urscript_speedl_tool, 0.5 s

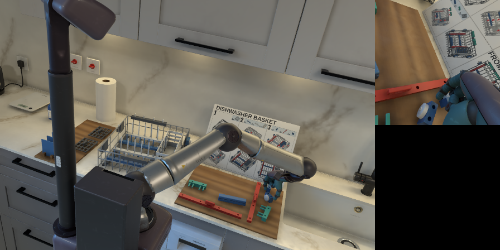R 472 849 1074, 0 100 0, -41 0 91, 32, tips 15 14 124, 15 79 125, 6 43 74, -10 40 66, -21 39 59. Base. Camera 900, 6 47 88, 99 -13 0

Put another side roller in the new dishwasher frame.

speedl(in_tool([-0.002, 0.000, 0.019, 0.00, 0.00, 0.00]), a=5)
rq_move(182)
set_thumb([0.000, 0.011, 0.000])
set_index([0.001, -0.011, 0.000])
set_middle([0.000, 0.000, 0.000])
set_ring([0.000, 0.000, 0.000])
set_little([0.000, 0.000, 0.000])
set_base([0.000, 0.000, 0.000])
